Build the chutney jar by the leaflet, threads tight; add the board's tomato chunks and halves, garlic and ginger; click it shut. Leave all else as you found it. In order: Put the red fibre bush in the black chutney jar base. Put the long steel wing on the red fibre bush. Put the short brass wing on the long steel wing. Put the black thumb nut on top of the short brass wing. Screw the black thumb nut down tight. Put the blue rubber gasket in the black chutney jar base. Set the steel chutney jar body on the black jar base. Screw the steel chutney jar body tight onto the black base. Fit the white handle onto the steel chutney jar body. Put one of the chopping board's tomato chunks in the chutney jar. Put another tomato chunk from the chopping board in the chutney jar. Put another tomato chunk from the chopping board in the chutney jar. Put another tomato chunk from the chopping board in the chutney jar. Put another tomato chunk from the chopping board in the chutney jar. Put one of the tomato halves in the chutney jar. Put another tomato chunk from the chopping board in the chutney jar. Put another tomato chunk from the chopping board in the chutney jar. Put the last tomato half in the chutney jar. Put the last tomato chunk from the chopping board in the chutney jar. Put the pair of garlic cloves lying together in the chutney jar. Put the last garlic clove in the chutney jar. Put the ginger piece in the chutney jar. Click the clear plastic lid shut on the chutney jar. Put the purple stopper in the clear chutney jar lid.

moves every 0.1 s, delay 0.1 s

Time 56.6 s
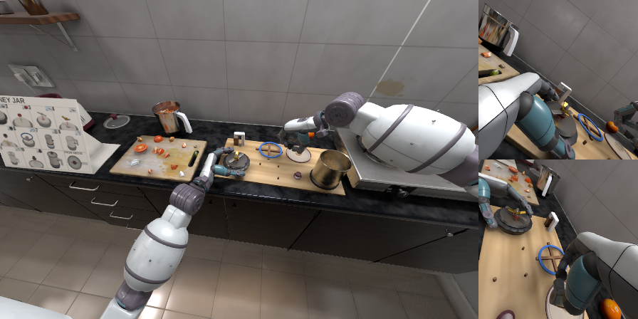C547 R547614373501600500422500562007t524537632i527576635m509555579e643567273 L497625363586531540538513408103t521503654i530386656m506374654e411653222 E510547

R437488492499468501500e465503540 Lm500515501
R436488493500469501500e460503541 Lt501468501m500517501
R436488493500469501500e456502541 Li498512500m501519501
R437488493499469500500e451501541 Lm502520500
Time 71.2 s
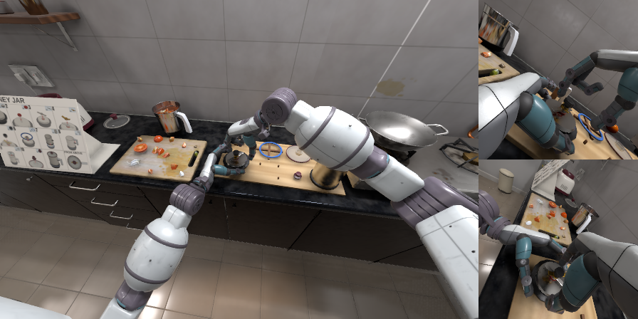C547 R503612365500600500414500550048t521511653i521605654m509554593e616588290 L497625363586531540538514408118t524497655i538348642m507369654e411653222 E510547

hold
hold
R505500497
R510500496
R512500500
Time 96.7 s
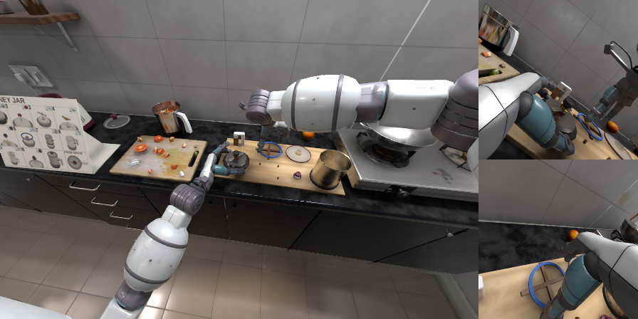C547 R539619387500600500582500557119t522486652i533629654m509630655e608534308 L497625363586531540538513408118t524497655i538348642m507369654e411653222 E510547

Rm500501500
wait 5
R500507501t500503501i500498501m500497500
R500514502
R500517502
R500514502
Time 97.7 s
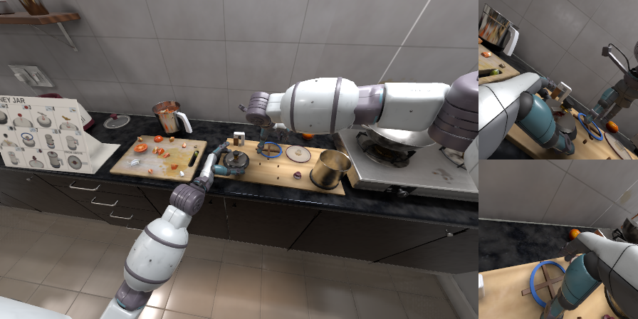C547 R539624388500600500582500557118t521489653i533628654m509628655e607537308 L497625363586531540538513408118t524497655i538348642m507369654e411653222 E510547

R500512500
R500510500
R500506500
R500503500
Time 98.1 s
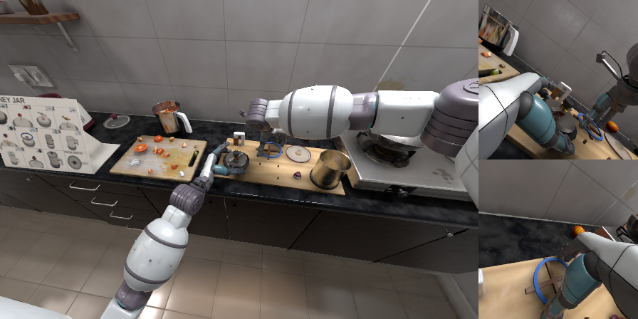C547 R539628388500600500582500557118t521489653i533627654m509627655e607539309 L497625363586531540538513408118t524497655i538348642m507369654e411653222 E510547

hold
hold
Rt500505500i501497500m500497500
R500501500t500507500i501496500m500495500
Rt500506500i500496500e500497500
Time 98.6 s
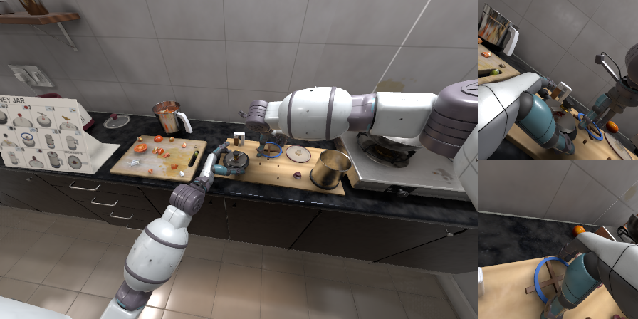C547 R540628388500600500582500557111t522494653i534624655m509626654e607539309 L497625363586531540538513408118t524497655i538348642m507369654e411653222 E510547

Rt500506500i500496500m500495500
Rt500506500i500495500m500494500
Rt500501500i500501500
Ri500501500m500494500
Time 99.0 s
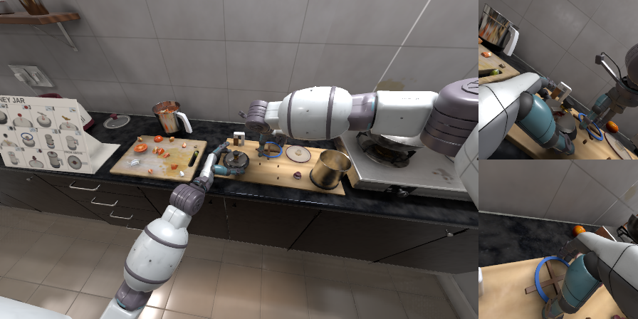C547 R540628388500600500582500557102t522499653i534621655m509622654e607539309 L497625363586531540538513408118t523497655i538348642m507369654e411653222 E510547

Ri500502500m500494500
Rm500494501
Rt500505501i500499500m500499501
hold
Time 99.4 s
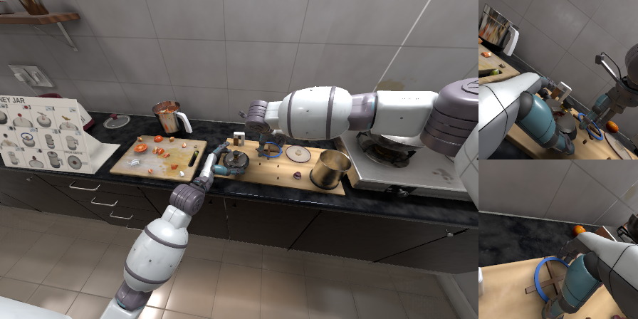C547 R540628388500600500582500557102t522498653i534622655m509619654e606539309 L497625363586531540538513408118t523497655i538348642m507369654e411653222 E510547

hold
Rm500499500
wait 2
R500499500
R500496500
R500493501
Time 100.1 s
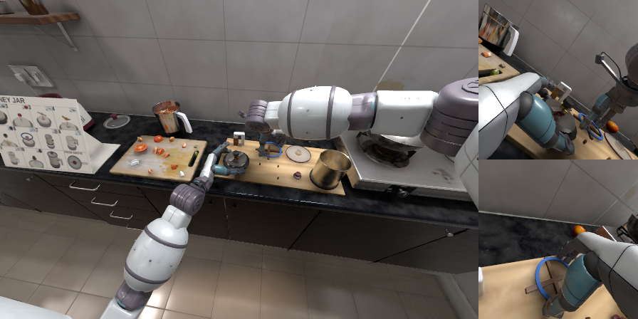C547 R539627388500600500582500557099t522501654i534621655m509619654e607538309 L497625363586531540538513408118t523497655i538348642m507369654e411653222 E510547

R500490500
R497480499
R495468498e501482499
R493460497e500476499
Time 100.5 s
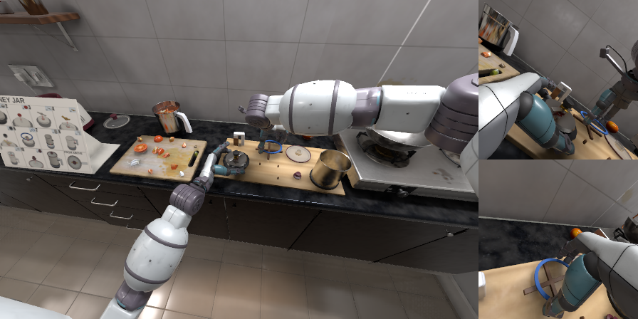C547 R538619388500600500582500557099t522501654i534621655m509619654e607534308 L497625363586531540538513408118t524497655i538348642m507369654e411653221 E510547

R492459496e499476499
R489463494e497481500
R483468492500501500500e493485502
R472479486500502500500e484490507
